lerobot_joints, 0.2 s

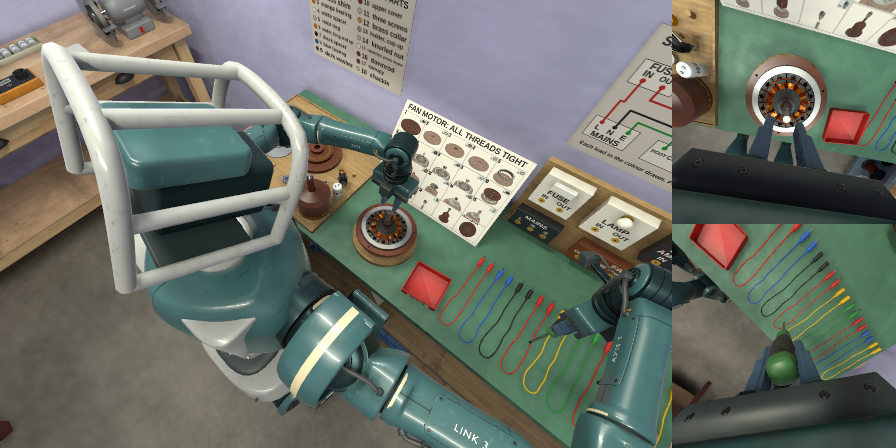R joints 118 83 -111 92 -86 97 -54, 401 -508 271, 0 0 -100, 89 -46 0, 29. L joints 80 6 -81 82 -101 97 75, 453 -39 194, 0 1 -100, 1 -100 -1, 28. Torso joints 449. Base. Camera -10 -288 928, 36 37 -85, 67 -74 -3
{"right_j1.pos": 117.6, "right_j2.pos": 82.8, "right_j3.pos": -110.8, "right_j4.pos": 92.1, "right_j5.pos": -86.4, "right_j6.pos": 96.6, "right_j7.pos": -54.0, "right_grip.pos": 26, "left_j1.pos": 79.8, "left_j2.pos": 6.2, "left_j3.pos": -80.9, "left_j4.pos": 82.4, "left_j5.pos": -101.2, "left_j6.pos": 96.8, "left_j7.pos": 75.1, "left_grip.pos": 26, "t1.pos": 449.4, "forward.pos": 0.0, "left.pos": 0.0, "turn_left.pos": 0.0}

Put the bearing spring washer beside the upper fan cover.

{"right_j1.pos": 117.6, "right_j2.pos": 82.8, "right_j3.pos": -110.8, "right_j4.pos": 92.1, "right_j5.pos": -86.3, "right_j6.pos": 96.6, "right_j7.pos": -54.0, "right_grip.pos": 0, "left_j1.pos": 78.4, "left_j2.pos": 5.8, "left_j3.pos": -81.9, "left_j4.pos": 82.0, "left_j5.pos": -102.5, "left_j6.pos": 95.1, "left_j7.pos": 75.5, "left_grip.pos": 26, "t1.pos": 449.5, "forward.pos": 0.0, "left.pos": 0.0, "turn_left.pos": 0.0}
